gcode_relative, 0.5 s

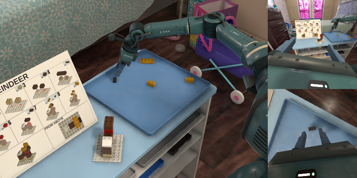R 551 -532 63, 37 0 -93, -2 -100 -1, 43. L 361 292 266, 63 -78 -7, -77 -59 -24, 110. Base. Camera 482 741 1039, 0 -76 -65, -100 -1 2

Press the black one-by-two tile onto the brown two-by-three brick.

T1 G91 G1 X10.6 Y1.1 Z-32.1 A0.0 B-0.5 C-0.5 S43.4
